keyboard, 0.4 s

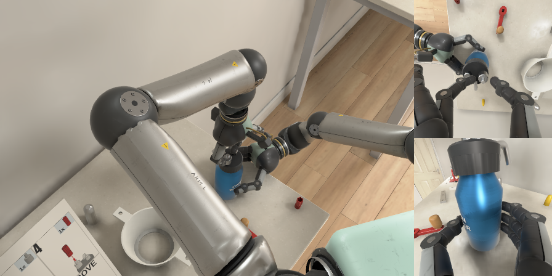R 106 1086 672, -83 9 -55, -55 0 83, 63, tips 0 -42 144, 23 38 146, 0 38 146, -23 38 146. L 91 948 652, 1 100 1, -62 1 -78, 26, tips 0 22 144, 23 -102 129, 0 -21 146, -23 -103 129. Base. Camera 1139, 3 80 59, 100 -4 0

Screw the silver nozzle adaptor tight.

R> x15 L> f5 q42 x1
